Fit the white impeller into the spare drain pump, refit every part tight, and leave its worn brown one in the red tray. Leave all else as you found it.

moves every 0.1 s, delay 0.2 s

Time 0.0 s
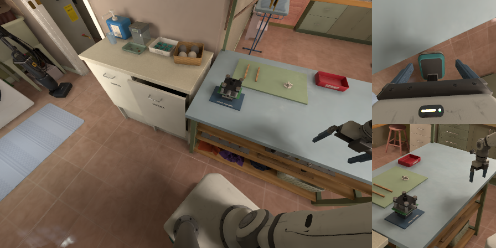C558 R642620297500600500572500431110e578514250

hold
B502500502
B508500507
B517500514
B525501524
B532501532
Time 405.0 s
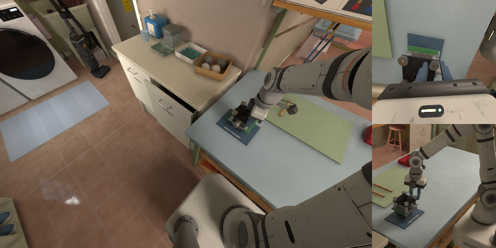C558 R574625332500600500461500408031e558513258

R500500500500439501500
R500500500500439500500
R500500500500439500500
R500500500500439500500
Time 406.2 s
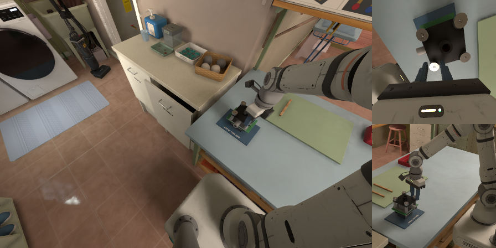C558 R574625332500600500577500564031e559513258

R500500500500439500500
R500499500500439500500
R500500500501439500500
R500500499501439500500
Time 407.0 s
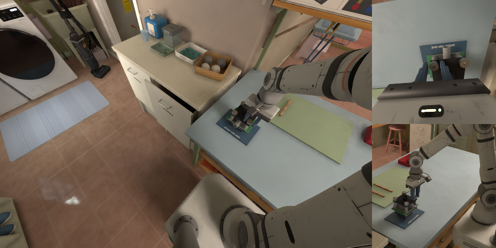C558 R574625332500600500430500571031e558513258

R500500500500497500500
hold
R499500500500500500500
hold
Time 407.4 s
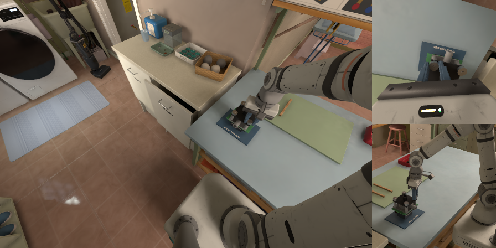C558 R574625332500600500410500543024e558513258

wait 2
R499500500500525500500
R499500500500550500500
R499500500500561500500
R499500500500562500500
R499500500500562500500
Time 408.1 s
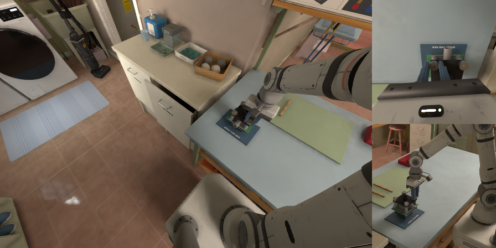C558 R574625332500600500429500571024e558513258

R499500500500562500500
R499500500500562500500
R499500500499562500500
R499500500499562500500
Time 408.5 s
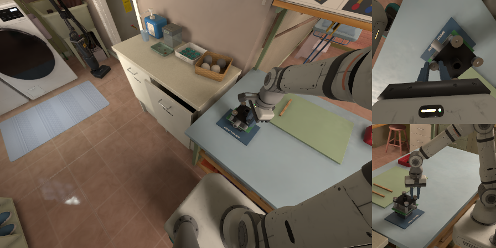C558 R574625332500600500510500600024e558513258

R499500500499562500500
R499500500499562500500
R499500500500562500500
R499500500500563500500
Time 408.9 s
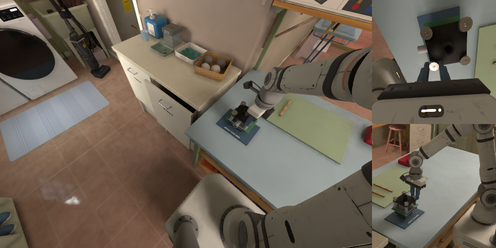C558 R574625332500600500583500555024e558513258

R499500500500563500500
R499500500500562500500
R499500500500562500500
R499500500499562500500
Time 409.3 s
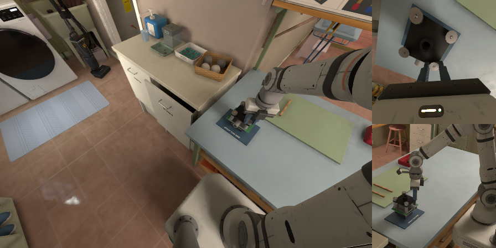C558 R574625332500600500598500481024e558513258

R499500500499562500500
R499500500500562500500
R499500500500562500500
R499500500500562500500
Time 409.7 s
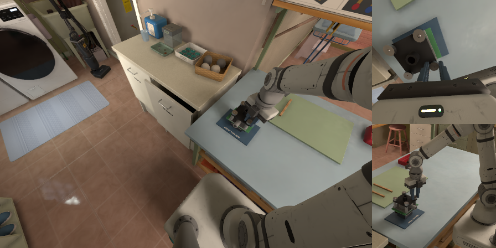C558 R574625332500600500537500407024e558513258

R499500500499563500500
R499500500499563500500
R499500500499562500500
R499500500500562500500
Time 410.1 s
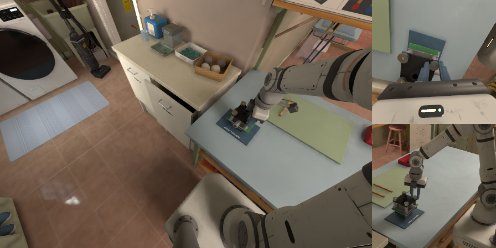C558 R574625332500600501451500413024e558513258

R499500500500558500510
R499500500499538500507
R499500500500512500500
R500500500500480500500
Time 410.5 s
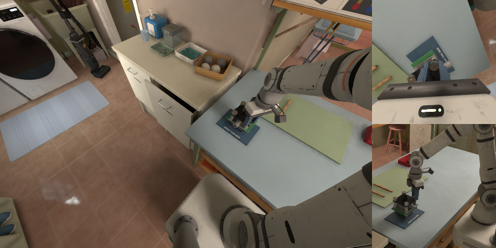C558 R574625332500600500402500481024e558513258

R500499500500454500500
R500500500500441500500
R500500500500439500500
R500500500500439500500
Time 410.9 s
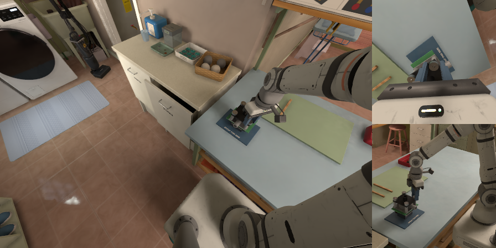C558 R574625332500600500408500462031e558513258

R500499500500439501500
R500500500500439501500
R500500500500439500500
R500500500500439500500
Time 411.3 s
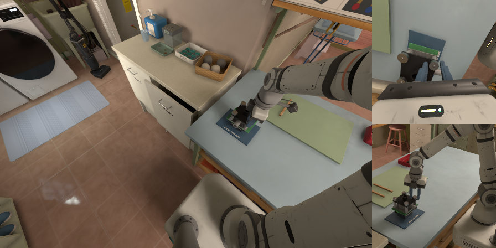C558 R574625332500600500471500404031e559513258

R500500500500439500500
R500500500500439500500
R500500500500439500500
R500500500500439500500
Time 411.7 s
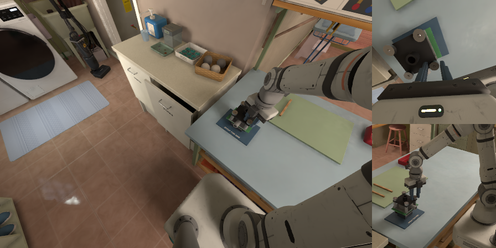C558 R574625332500600500556500417031e559513258

R500500500500439501500
R500500500500439501500
R500499500500439500500
R500499499500439500500
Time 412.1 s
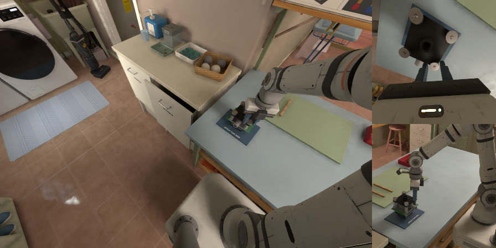C558 R574625332500600500600500491031e559513258

R500500500500439500500
R500500500500439500500
R500500500500439500500
R500500500501439500500
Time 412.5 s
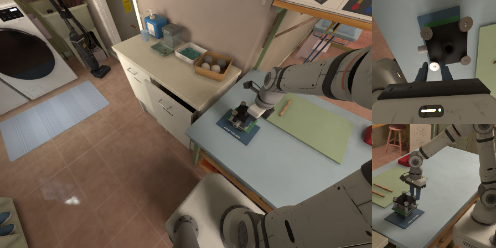C558 R574625332500600499577501564031e559513258

R500500500501439501500
R500500500500439500500
R500500500500439500500
R500500500500439500500
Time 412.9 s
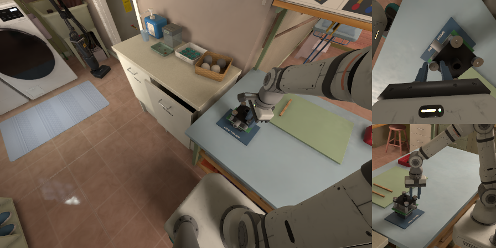C558 R574625332500600500488500599031e559513258

R500499500500443500489
R500499500500463500500
R500500500500485500500
hold
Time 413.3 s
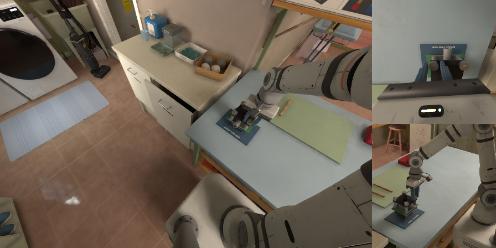C558 R574625332500600500417500555031e558513258

hold
hold
hold
R499500500500524500500
R499500500500549500500
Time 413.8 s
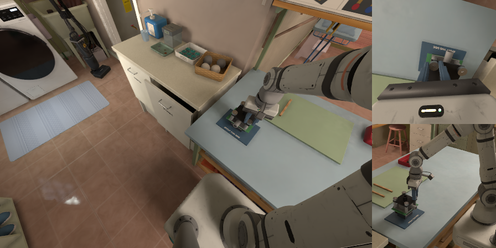C558 R574625332501600500410501544024e558513258

R499500500500561500500
R499500500500562500500
R499500500500562500500
R499500500500562500500
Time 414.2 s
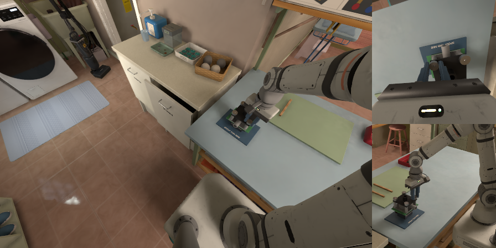C558 R574625332500600499447501584024e558513258

R499500500500562500500
R499500500500562499500
R499500500500562499500
R499500500500562500500
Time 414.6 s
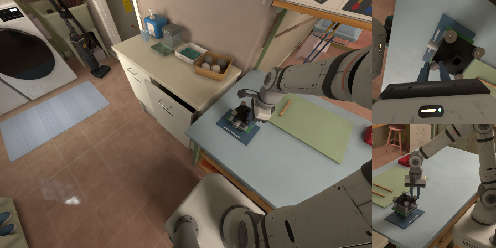C558 R574625332500600500521500598024e558513258

R499500500500562500500
R499500500500562500500
R499500500500562500500
R499500500500561500500
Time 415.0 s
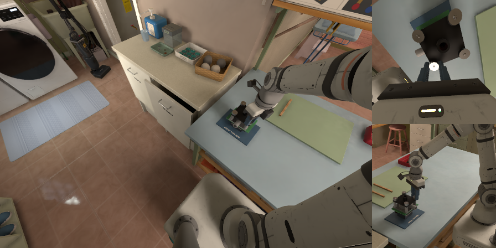C558 R574625332500600500594500535024e558513258

R499500500500561500500
R499500500500562500500
R499500500499562500500
R499500500499562500500
